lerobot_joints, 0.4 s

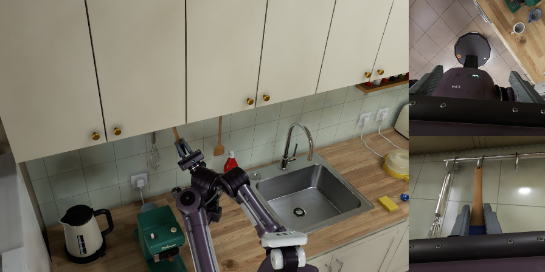R joints 128 21 147 81 5 -86 -2, 639 -609 400, 70 -31 64, -54 -81 21, 22. L joints 164 8 -118 71 45 115 -77, 306 -38 556, 0 0 -100, 0 -100 0, 110. Torso joints 754. Camera 51 702 1489, 27 -76 -59, -94 -35 2
{"right_j1.pos": 128.3, "right_j2.pos": 20.9, "right_j3.pos": 147.3, "right_j4.pos": 80.7, "right_j5.pos": 5.0, "right_j6.pos": -85.7, "right_j7.pos": -2.3, "right_grip.pos": 20, "left_j1.pos": 164.2, "left_j2.pos": 7.6, "left_j3.pos": -117.6, "left_j4.pos": 70.7, "left_j5.pos": 45.0, "left_j6.pos": 115.2, "left_j7.pos": -76.6, "left_grip.pos": 100, "t1.pos": 753.7}

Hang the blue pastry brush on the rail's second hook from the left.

{"right_j1.pos": 127.2, "right_j2.pos": 21.8, "right_j3.pos": 146.6, "right_j4.pos": 79.0, "right_j5.pos": 10.6, "right_j6.pos": -86.0, "right_j7.pos": -7.2, "right_grip.pos": 40, "left_j1.pos": 164.2, "left_j2.pos": 7.6, "left_j3.pos": -117.6, "left_j4.pos": 70.8, "left_j5.pos": 45.1, "left_j6.pos": 115.2, "left_j7.pos": -76.6, "left_grip.pos": 100, "t1.pos": 753.9}
